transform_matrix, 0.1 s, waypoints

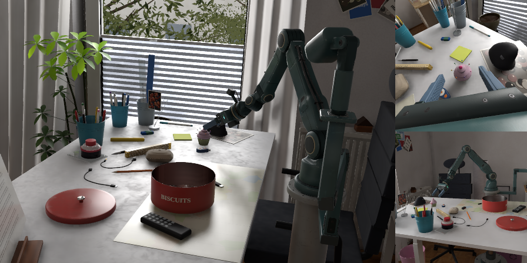R 403 -426 95, 74 -35 -57, -43 -90 0, 81. Camera 109 1374 658, 18 -93 -31, -98 -21 5
matrix: 0.516 -0.429 0.742 0.403 -0.249 -0.903 -0.350 -0.426 0.820 -0.004 -0.572 0.095; gripper: 0.081

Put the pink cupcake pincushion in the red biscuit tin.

matrix: 0.516 -0.429 0.741 0.435 -0.249 -0.903 -0.350 -0.440 0.820 -0.004 -0.573 0.043
